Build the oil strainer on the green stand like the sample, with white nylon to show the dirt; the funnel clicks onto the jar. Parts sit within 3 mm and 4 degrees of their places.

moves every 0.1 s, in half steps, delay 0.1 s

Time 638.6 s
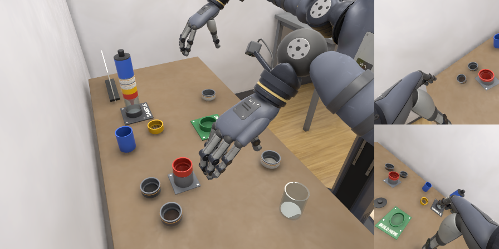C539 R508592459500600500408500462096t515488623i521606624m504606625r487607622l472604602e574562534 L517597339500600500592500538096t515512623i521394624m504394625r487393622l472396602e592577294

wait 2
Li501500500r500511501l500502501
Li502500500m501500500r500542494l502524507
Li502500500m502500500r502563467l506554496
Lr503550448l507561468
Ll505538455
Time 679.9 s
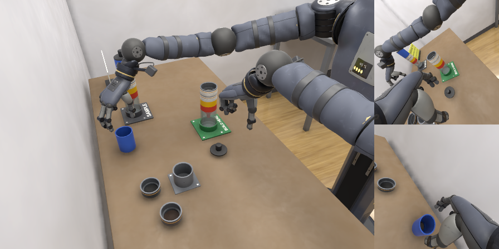C539 R440630414500600500430500429072t515503625i524590625m506590625r490540566l479539559e526591468 L530616394500600500554500416071t515497624i524411625m506411625r490460566l479460559e582572304

R500554502
R500562500
R500552500500500500500
R500534500
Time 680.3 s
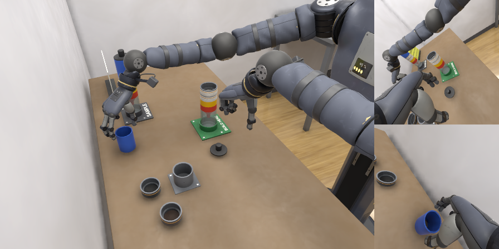C539 R440642414500600500430500429072t515503625i524590625m506590625r490540566l479539559e527596466 L530616394500600500554500416071t515497624i524411625m506411625r490460566l479460559e582572304

R500514500
hold
hold
Rt500504500i500495500m500495500
hold
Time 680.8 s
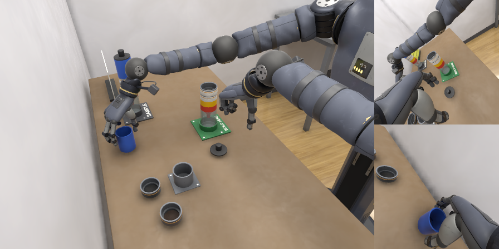C539 R440645414500600500430500429072t515503625i524590625m506589625r490540566l479539559e527597465 L530616394500600500554500416071t515497624i524411625m506411625r490460566l479460559e582572304

Rt500504500i500495500m500495500
Rt500504500i500495500m500495500
Rt500504500i500495500m500495500
Rt500504500i500495500m500495500
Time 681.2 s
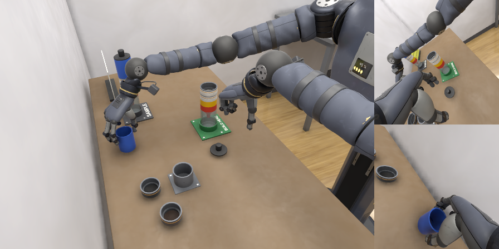C539 R440645414500600500430500429061t515508625i524584625m506583625r490540566l479539559e527597465 L530616394500600500554500416071t515497624i524411625m506411625r490460566l479460559e582572304

Rt500504500i500495500m500495500
Rt500504500i500495500m500495500
Rt500502500i499499500m500499500
Rt500510499i499497499m500497499r500500498l500501499
Rt500517498i499494499m500494498r500500497l501500497
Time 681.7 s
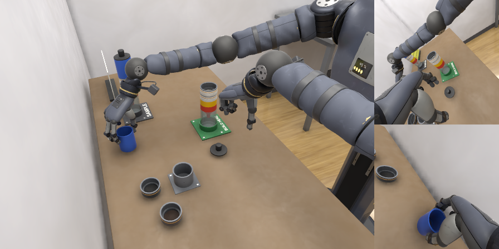C539 R440645414500600500430500429054t515510625i524579626m506578625r490540566l479539559e527597465 L530616394500600500554500416071t515497624i524411625m506411625r490460566l479460559e582572304

Rt501518498i499492499m500492498l501500497
R506488502500496500500t501518498i499490499m500490498r500500497l501501497
R514464504500492500500r500500497l501501497
R528440511500488500500e501486546
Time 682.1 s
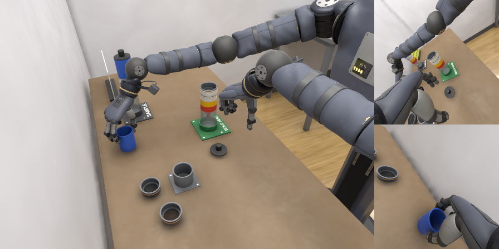C539 R440644414500600500431500428052t515512624i524579625m506578625r490540563l479539556e528597466 L530616394500600500554500416071t515497624i524411625m506411625r490460566l479460559e582572304

R548420517500486500500r500500497l500500498
R564414521500486500500
R572416523500488498500t501519497r500501497l500501498
R574420525500488498500
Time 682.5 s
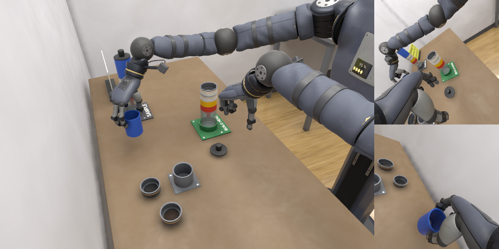C539 R450629418499600500438499421051t515512624i524578625m506578625r490540559l479540553e529594479 L530616394500600500554500416071t515497624i524411625m506411625r490460566l479460559e582572304

R576422525500488498500
R580426525500490498500r500501499l500501499
R584428528500490498500
R585432530500490498500e527474561
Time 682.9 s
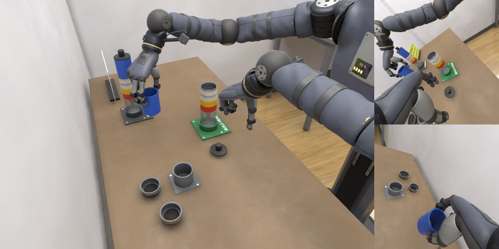C539 R469610424499600500446500416051t515512624i524578625m506578625r490542557l479541551e535590497 L530616394500600500554500416071t515497624i524411625m506411625r490460566l479460559e582572304

R589438530500490498500r499501499
R591444532500488498500
R595452532500488498500
R599468532500486498500
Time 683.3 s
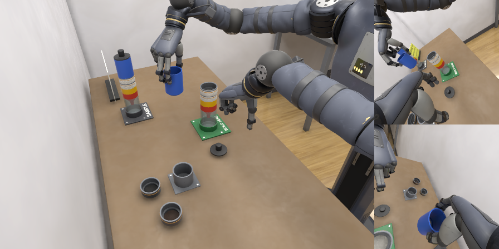C539 R489597430499600500453500412051t515512624i524578625m506578625r490542556l478542551e543585509 L530616394500600500554500416071t515497624i524411625m506411625r490460566l479460559e582572304

R601486534500486498500
R587502530498488498500
R562514521498490498500
R534514511500494498500
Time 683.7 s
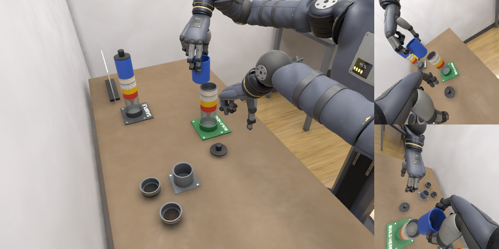C539 R509595437499600500461500408051t515512624i524578625m506578625r490542556l478542551e554580522 L530616394500600500554500416071t515497624i524411625m506411625r490460566l479460559e582572304

R512508502
R502502500
hold
hold
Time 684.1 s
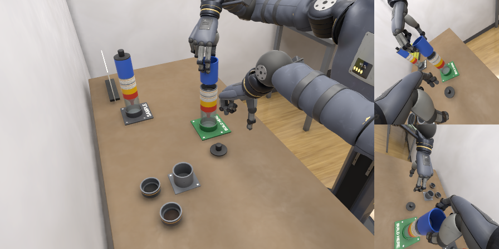C539 R512596438500600500463500407051t515512624i524578625m506578625r490542556l478542551e556580523 L530616394500600500554500416071t515497624i524411625m506411625r490460566l479460559e582572304

hold
R498514498
R496528496
R498528498
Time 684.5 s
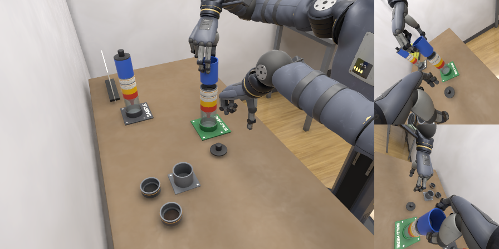C539 R512598438500600500463500407051t515512624i524578625m506578625r490542556l478542551e556580523 L530616394500600500554500416071t515497624i524411625m506411625r490460566l479460559e582572304

R500522500
hold
hold
hold
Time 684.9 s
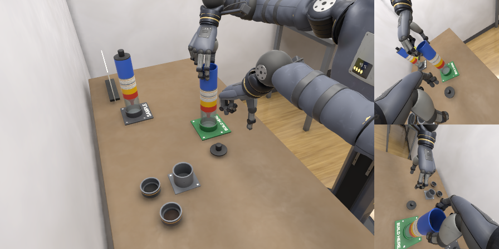C539 R512602437500600500463500407051t515512624i524578625m506578625r490542556l478542551e557580524 L530616394500600500554500416071t515497624i524411625m506411625r490460566l479460559e582572304

R500502500500498500500t501514499i500493500m499493499 Lt500496500i499504500m500504500
R500502500500496500500t500505500i500498500m500498500 L500500500500498500500t500488500i499512500m500512500
Rt500499500i500501500m500501500 Li500512500m500512500
R500502500500498500500t500498500i500502500m500502500 L500500500500496500500t500489500i500512500m500512500
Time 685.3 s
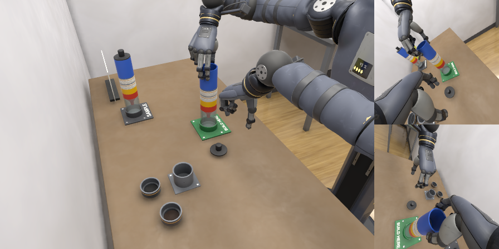C539 R511602437500600500464500407053t515511624i524579626m506578625r490542556l478542551e557580524 L530616394500600500554500416055t515489625i523419626m506418625r490460566l479460559e582572304

R500502500500496500500t500497500i500503500m500503500 Lt500490500i500505500m500505500
R500498500t500496500i500504500m500504500 L500500500500496500500t500498500i500505500m500505500
R500478500t500493500i500509500m500510500r500499502l500500503 L496498504500494500500t500497500
R500458502t500495500m500508500r500498506l500499503 L488504512500492500500
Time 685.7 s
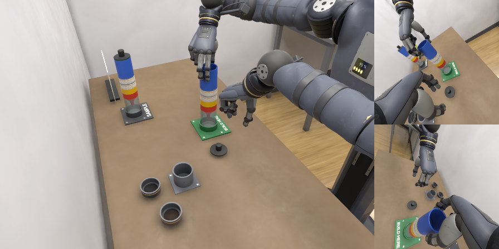C539 R511602437500600500466500406061t515507624i524583626m506583625r490542556l478542551e557580524 L530616394500600500557500418038t515481625i524428625m506427625r490460566l479460559e582571304

R492444508r500500505l501498506 L476538524500488500500t500492499i500504499m500504499r500500499l500500499
R478442518500502500500r500499503l500499503 L467574535500486500500t500498500i500501500m500502500r500501500l500500501
R453460537r500500502l500500503 L461592539500486500500i500499500m500499500r500500501e475542544
R435480557r500500502l500500502 L463592537500488502500r500500501e477540546
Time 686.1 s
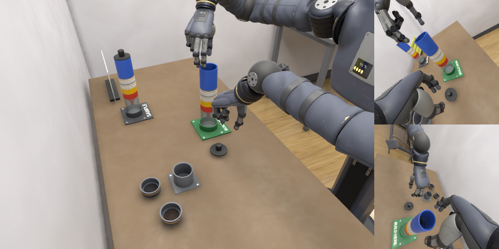C539 R506589442500600500465500406072t515503624i524590626m506589625r490541562l478540557e553580521 L523629401501600500565499424032t515477624i524430625m506430625r490460566l479461560e577577313

R427498565500502500500r500500502 L471572531500490502500e483538540
R427510565r500500502 L482546522
R431520561r500500502l501500501 L490522510500496500500
R435524557502502500500
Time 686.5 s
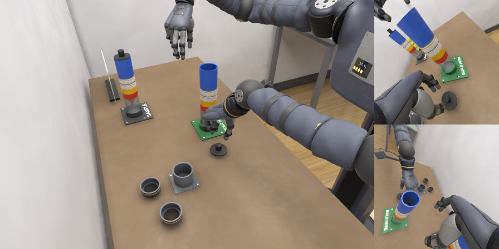C539 R492590455500600499464499407072t515503624i524590626m506589625r490541564l478540558e553580520 L519641406501600500569499427034t515478625i524429625m506428625r490460566l479461560e575583319

R451522543r500499501
R470516525l500499501 L502500500
R486510512
hold
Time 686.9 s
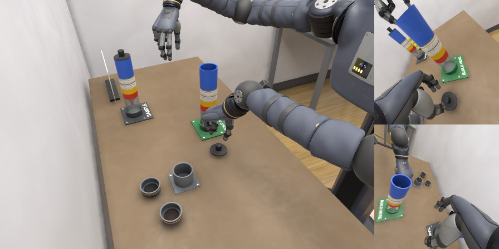C539 R482595463501600500464500407072t515503624i524590626m506589625r490540566l478539560e551581518 L518641406501600500569499428034t515478625i524429625m506428625r490460566l479461560e575584319

hold
hold
hold
L500514498
L498532498
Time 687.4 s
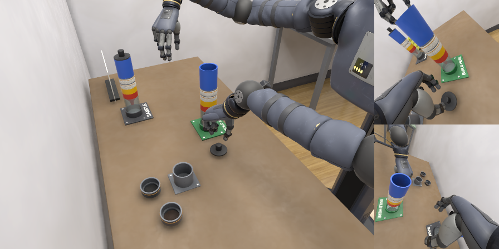C539 R482595463500600500464500407072t515503624i524590626m506589625r490540566l478539560e551581519 L518641406501600500569499428034t515478625i524429625m506428625r490460566l479461560e575584319

L498546498
L500552500
L502544500
L502528502
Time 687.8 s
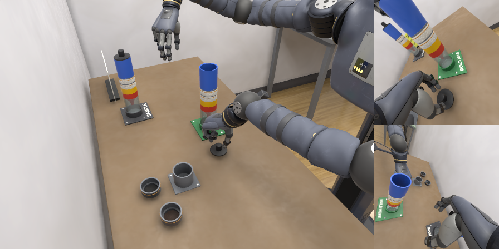C539 R482595463500600500464500407072t515503624i524590626m506589625r490540566l478539560e551581519 L518650405501600500569499428034t515478625i524429625m506428625r490460566l479461560e575589320

L500512500
hold
hold
Lt500495500i500504500m500504500
Lt500494500i500505500m500505500
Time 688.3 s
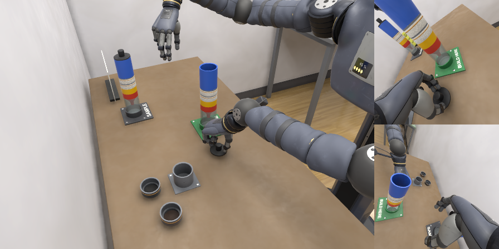C539 R482595463500600500464500407072t515503624i524590626m506589625r490540566l478539560e551581519 L518654406501600500569499428034t515477625i524429625m506428625r490460566l479461560e576591321

Lt500494500i500505500m500505500
Lt500495500i500505500m500505500
Lt500495500i500505500m500505500
Lt500496500i500505500m500505500
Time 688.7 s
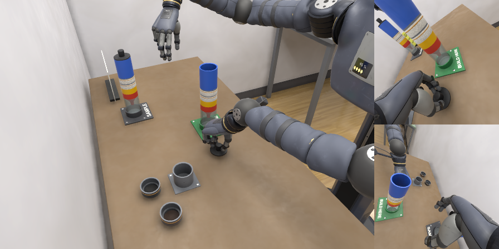C539 R482595463500600500464500407072t515503624i524590626m506589625r490540566l478539560e551581519 L518654406501600500569499428020t515470625i524435625m506435625r490460566l479461560e576591321

Lt500495500i500505500m500505500
Lt500499500i500501500m500501500
Lt500493498i499502499m500502499r500500499l500500499
Lt501487495i499504498m500504497r500500497l500500497
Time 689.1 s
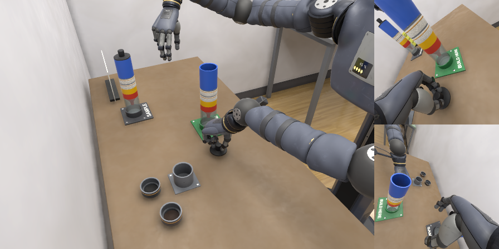C539 R482595463500600500464500407072t515503624i524590626m506589625r490540566l478539560e551581519 L518654406501600500569499428016t515469625i524438626m506438626r490460566l479461560e576591321

L500498500t501485495i499507498m500507497l501500497
L500476500i499507498r500500497
L500450500i499508498m500508497r500500497l501499498e496464490
L500422500500502502500r500500497l501500498
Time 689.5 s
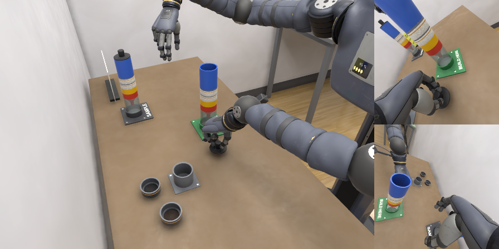C539 R482595463500600500464500407072t515503624i524590626m506589625r490540566l478539560e551581519 L518650406501600500569499428013t516466624i524438625m506438625r490460563l479460557e576590321

L500400502r500500497l500500498
L500392502500502500500t500489497i499506498m500506498r500500497l500500498
L500392502500502498500t500491497i499505498m500505498l500500498
L500392504500504498500r500499497l500499498e494440504
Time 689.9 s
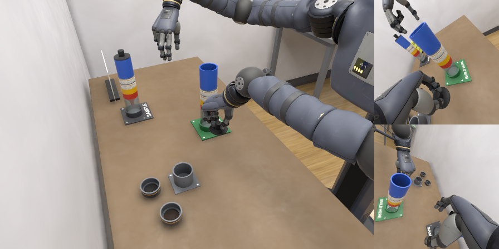C539 R482595463500600500464500407072t515503624i524590626m506589625r490540566l478539560e551581519 L518626406500600500568500427013t515467624i524439625m507438625r490460559l479460554e574576318

Re500500500 L500392506i499504499l500499498e496438506
L498392508500502500500e496440512
Re502494504 L498392512500504500500e496444516
R500498500 L498392516t501490498r500499499l500499499e496446524
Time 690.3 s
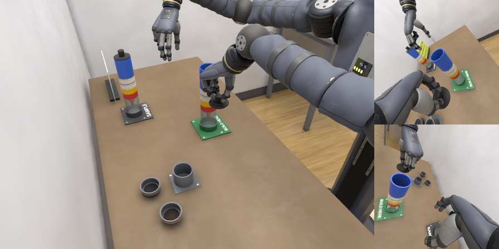C539 R482595463500600500464500407072t515503624i524590626m506589625r490540566l478539560e551582519 L518604408500600500567500425014t515467624i524439625m507438625r490459557l478459552e573566320

L496396520500504500500e495448530
L493402530500506500500e493450542
L491414544500508500500t501490497r499498499e493442556
L489456562500510500500e493448564
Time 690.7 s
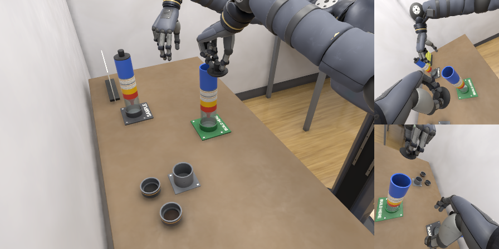C539 R482595463500600500464500407072t515503624i524590626m506589625r490540566l478539560e551581519 L516582413500600500564500423014t516467625i524439625m507438625r490458556l478458551e572554327

L485502574500510500500e493466568
L483538578500510500500t501488496i498506498m499506497e491484570
L483556576500510500500t501487496i498507498m499507497e489508568
L487540560502508502500t501486496e489518554
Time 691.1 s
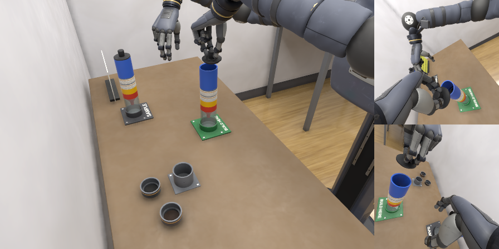C539 R482595463500600500464500407072t515503624i524590626m506589625r490540566l478539560e551581519 L513584430501600499557499418013t516467624i524439625m506438625r490457556l478458551e571546342

L493516542502506502500
L498502520500504500500t501489497i499506498m500506498
L500500504500502500500t501491497i499505498m500505498
hold
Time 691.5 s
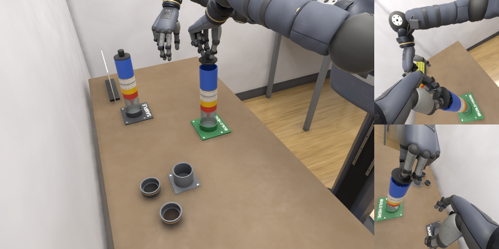C539 R482595463500600500464500407072t515503624i524590626m506589625r490540566l478539560e551581519 L512588438501600500553499415013t516467624i523439625m506438625r490457556l478458551e569549352

hold
hold
hold
L502512500
L504526498
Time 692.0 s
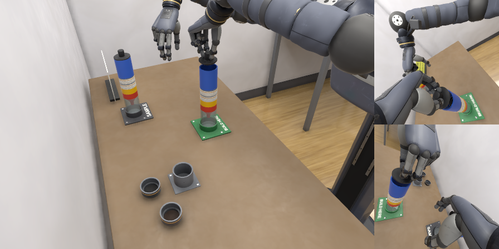C539 R482595463500600500464500407072t515503624i524590626m506589625r490540566l478539560e551581519 L512588438500600500553500415013t516467624i523439625m506438625r490457556l478458551e569549352

L502528498
L500520498
L500510500
hold
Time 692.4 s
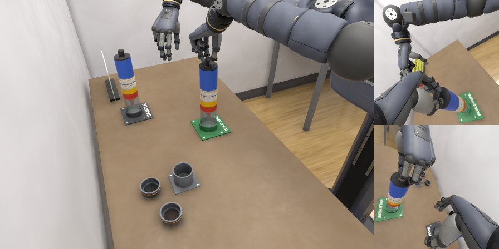C539 R482595463500600500464500407072t515503624i524590626m506589625r490540566l478539560e551581519 L512593437500600500553500415013t516467624i523439625m506438625r490457556l478458551e568551351

hold
L502502500500498500500t500495499i500502500m500502500
Lt500500501i500501500m500501500
L500500498500498500500t500502500i500499500m500499500
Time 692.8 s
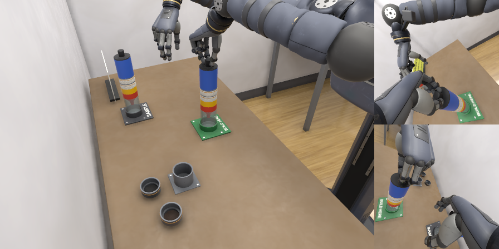C539 R482595463500600500464500407072t515503624i524590626m506589625r490540566l478539560e551581519 L512593437500600500554500416014t516468624i524438625m506438625r490457556l478458551e568551351

L500502500500496500500t500503500i500497500m500497500
L500502500t500503499i500496500m500496500
L500496500500498500500t500508500i500492500m500492500r500501502l500501501
L500480498t500515500i500485500m500485500r501503503l501502505
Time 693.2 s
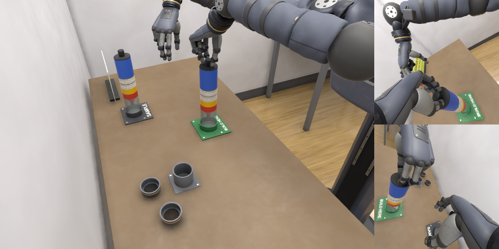C539 R482595463500600500464500407072t515503624i524590626m506589625r490540566l478539560e551581519 L512594437500600500556500417021t515471624i524435625m506434625r490457556l478458551e568551350

L502464496t500514500i500486500m500486500r500501505l500501503
L500454482500502500500r500501503l501501505
L499452462m501497500r500499505l501501504e508476476
L495466436r500501505e511480452
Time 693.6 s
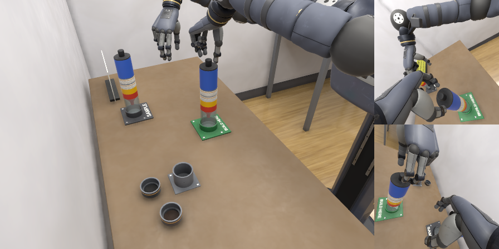C539 R482595463500600500464500407072t515503624i524590626m506589625r490540566l478539560e551581519 L512587436500600500556500417050t515485624i524420625m506420625r490459560l478460555e569548350

L494484414500502500500r500501504l500501502
L494498404r500500502
L494508406r500500501l500500501
L496514410500502500500
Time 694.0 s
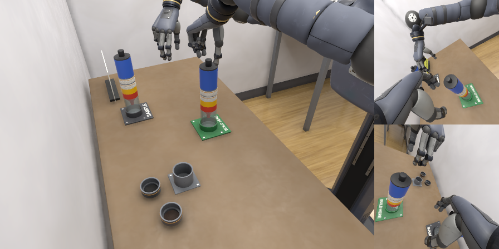C539 R482595463500600500464500407072t515503624i524590626m506589625r490540566l478539560e551581519 L511582419500600500555500416052t515487624i524420625m507419625r490460565l478461559e571547336

L496516416e517514438
L497514436
L499508460500502498500
L498504482
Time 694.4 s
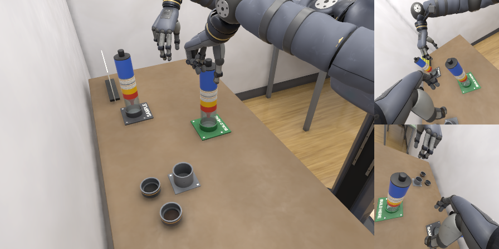C539 R482595463500600500464500407072t515503624i524590626m506589625r490540566l478539560e551581519 L509585401500600501554501416052t515487624i524420625m507419625r490460566l478461559e575551323

L498502496498500500500
L500500502
hold
hold
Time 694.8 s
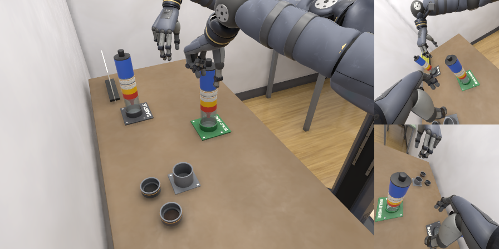C539 R482595463500600500464500407072t515503624i524590626m506589625r490540566l478539560e551581519 L509586399500600500553500415052t515487624i524420625m507419625r490460566l478461559e575551322

hold
hold
hold
hold
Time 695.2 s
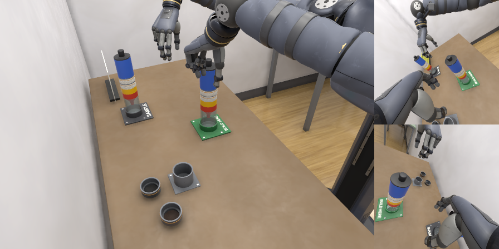C539 R482595463500600500464500407072t515503624i524590626m506589625r490540566l478539560e551581519 L509586398500600500554500416052t515487624i524420625m507419625r490460566l478461559e575551322

hold
hold
hold
hold
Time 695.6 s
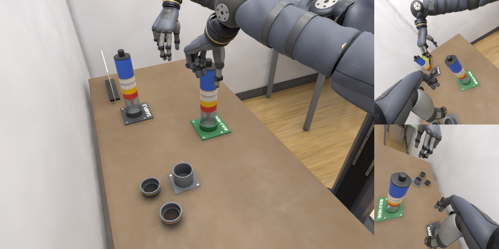C539 R482595463500600500464500407072t515503624i524590626m506589625r490540566l478539560e551581519 L509586399500600500554500416052t515487624i524420625m507419625r490460566l478461559e575551322

done
